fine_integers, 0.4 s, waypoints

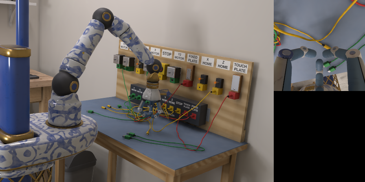R 473 -104 77, 0 0 -100, -75 -66 0, 17, tips 0 -16 133, 14 9 132, -14 9 132. Base. Camera -689 -1252 582, 66 71 -23, 74 -67 7
47290,-10405,7715,28591,-12903,-18,1684,0,-1636,13286,1404,852,13231,-1410,853,13223,0,0,0

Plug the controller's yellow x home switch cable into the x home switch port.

46162,-10399,7249,28442,-13219,-58,1665,0,-1629,13285,1391,852,13237,-1485,790,13192,9,-5,0
